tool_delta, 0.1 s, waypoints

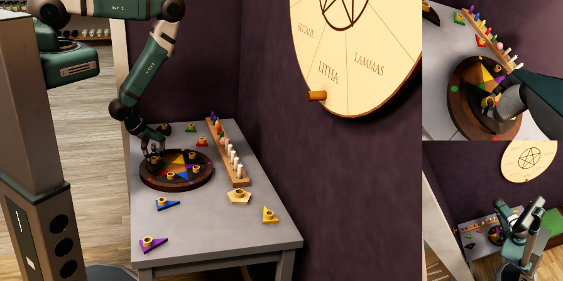R -200 716 1232, -4 100 -4, 93 5 38, 10, tips 15 30 124, 15 66 125, 7 45 63. Base. Camera 782, 0 46 89, 100 -1 0

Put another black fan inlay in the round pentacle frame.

R502500503500500500490t501506498i501493498m500500500 B500500500
